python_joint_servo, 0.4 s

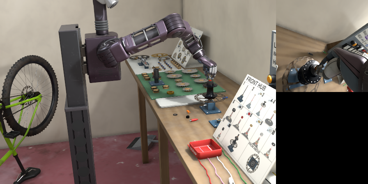R joints 116 17 -128 95 78 -73 116, 565 -86 176, 0 0 -100, 79 -61 0, 3, tips 13 28 104, 13 51 105, 6 36 59, -8 34 53, -17 33 48. Torso joints 663. Base. Camera -22 -1746 673, 12 94 -30, 99 -15 -6
arm.servo_j([2.024, 0.301, -2.233, 1.655, 1.354, -1.274, 2.018])
arm.gripper.move(0.003)
arm.move_thumb(0.013, 0.028, 0.104)
arm.move_index(0.013, 0.051, 0.105)
arm.move_middle(0.006, 0.036, 0.059)
arm.move_ring(-0.008, 0.034, 0.053)
arm.move_little(-0.017, 0.033, 0.048)
torso.move(0.663)
base.move(0.000, 0.000, 0.000)

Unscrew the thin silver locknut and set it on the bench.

arm.servo_j([2.005, 0.538, -2.185, 1.789, 1.172, -0.903, 1.406])
arm.gripper.move(0.000)
arm.move_thumb(0.017, 0.059, 0.088)
arm.move_index(0.019, 0.022, 0.089)
arm.move_middle(0.006, 0.037, 0.055)
arm.move_ring(-0.008, 0.034, 0.051)
arm.move_little(-0.017, 0.033, 0.045)
